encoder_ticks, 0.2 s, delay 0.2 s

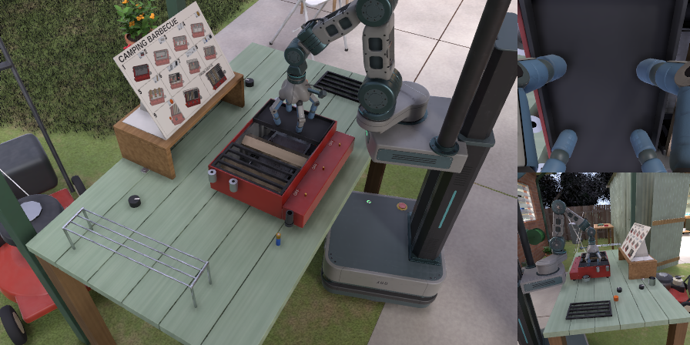R joints -50 63 4 135 0 40 -38, 429 69 138, 0 0 -100, 90 43 0, 99, tips 0 -61 158, 56 0 158, 0 57 158, -57 0 158. Torso joints 584. Base. Camera 293 1326 1167, 14 -68 -72, -98 -20 -1
1479,2762,2095,3589,2046,2507,1612,99,0,-61,158,56,0,158,0,57,158,-57,0,158,584,0,0,2048

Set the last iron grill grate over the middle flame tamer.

1533,2808,2004,3611,2046,2576,1512,107,0,-63,158,63,0,158,0,63,158,-63,0,158,584,0,0,2048
